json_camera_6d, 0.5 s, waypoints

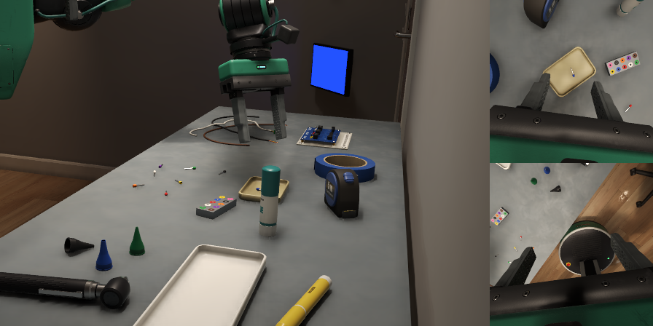R -266 -183 677, -5 96 28, -86 11 -50, 110. L 29 -48 948, 14 99 -2, -86 11 -50, 61. Camera 1121, 4 -96 -28
{"right": {"position": [-0.266, -0.183, 0.677], "rotation": [0.514, 0.267, -0.815, -0.857, 0.109, -0.504], "gripper": 0.110}, "left": {"position": [0.029, -0.048, 0.948], "rotation": [0.492, -0.085, -0.866, -0.860, 0.109, -0.499], "gripper": 0.061}}

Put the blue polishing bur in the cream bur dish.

{"right": {"position": [-0.266, -0.182, 0.677], "rotation": [0.514, 0.266, -0.816, -0.857, 0.110, -0.504], "gripper": 0.110}, "left": {"position": [0.026, -0.081, 0.948], "rotation": [0.493, -0.081, -0.866, -0.859, 0.110, -0.499], "gripper": 0.060}}
